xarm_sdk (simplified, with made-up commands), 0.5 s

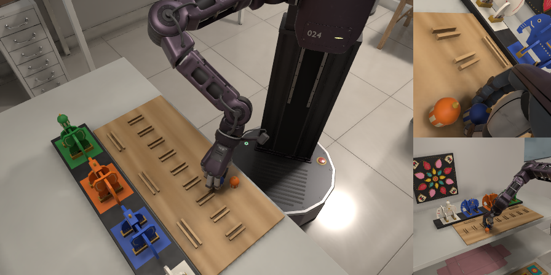R 491 -184 806, 0 0 -100, 96 -29 0, 22, tips 13 22 105, 20 56 106, 5 57 105, -8 34 55, -18 33 50. Base. Camera 909 -85 1536, -59 -19 -79, -29 96 -1
arm.set_servo_cartesian([491.1, -183.5, 806.2, -180.0, -0.1, 73.2])
arm.set_gripper_position(231)
arm.move_thumb(12.8, 21.5, 104.5)
arm.move_index(20.2, 55.6, 105.5)
arm.move_middle(5.1, 56.6, 104.9)
arm.move_ring(-8.5, 33.9, 55.2)
arm.move_little(-18.1, 32.6, 50.0)
base.move(0.0, 0.0, 0.0)

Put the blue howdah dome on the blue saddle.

arm.set_servo_cartesian([490.4, -183.4, 803.8, -180.0, -0.2, 73.2])
arm.set_gripper_position(41)
arm.move_thumb(13.1, 26.3, 103.6)
arm.move_index(19.6, 50.7, 104.1)
arm.move_middle(5.1, 54.6, 104.9)
arm.move_ring(-8.5, 33.9, 51.8)
arm.move_little(-17.3, 32.6, 47.0)
